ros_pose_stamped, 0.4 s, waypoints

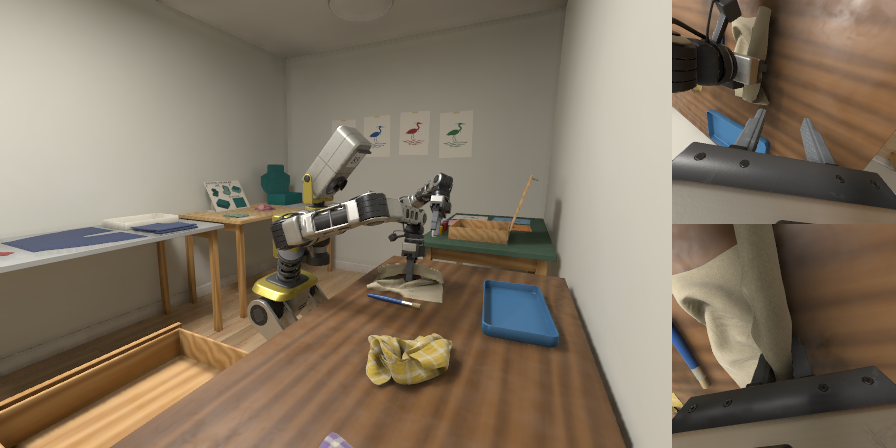R 387 31 823, 0 -20 -98, 2 98 -20, 19. L 429 211 965, -1 -52 -85, 2 85 -52, 50. Base. Camera 669 -1086 1203, -45 88 -17, 89 46 0
right_pose: {position: {x: 0.3868, y: 0.0305, z: 0.8232}, orientation: {x: 0.008, y: 0.995, z: -0.099, w: 0.000}}
right_gripper: {position: 0.0191}
left_pose: {position: {x: 0.4286, y: 0.2110, z: 0.9648}, orientation: {x: -0.008, y: -0.963, z: 0.270, w: 0.001}}
left_gripper: {position: 0.0496}
base: {forward: 0.0000, left: 0.0000, turn_left: 0.000}

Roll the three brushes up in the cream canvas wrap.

right_pose: {position: {x: 0.3868, y: 0.0369, z: 0.8171}, orientation: {x: 0.007, y: 0.992, z: -0.125, w: -0.001}}
right_gripper: {position: 0.0153}
left_pose: {position: {x: 0.4279, y: 0.2181, z: 0.9609}, orientation: {x: -0.009, y: -0.967, z: 0.253, w: -0.002}}
